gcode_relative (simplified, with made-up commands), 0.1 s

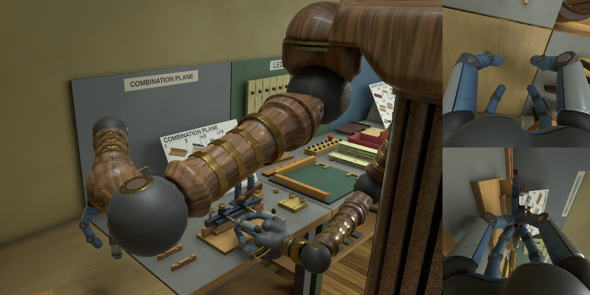R 414 164 67, 99 12 -8, 15 -69 70, 12, tips 0 -16 178, 16 0 178, 0 16 179, -16 -1 178. L 398 572 170, 0 0 -100, -47 -88 0, 86, tips 0 53 179, 52 0 178, 0 -52 178, -52 0 178. Base. Camera -451 874 728, 76 -55 -33, -58 -81 1

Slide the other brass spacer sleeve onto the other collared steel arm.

T1 G91 G1 X0.6 Y0.1 Z0.2 A0.0 B0.0 C0.0 S0.0
T2 G91 G1 X0.0 Y0.0 Z0.0 A0.0 B0.0 C0.0 S117.7
T2 M100 (thumb) 0.0 5.0 0.1
T2 M100 (index) 5.4 0.0 0.1
T2 M100 (middle) 0.0 -5.6 0.1
T2 M100 (ring) -4.9 0.0 0.1
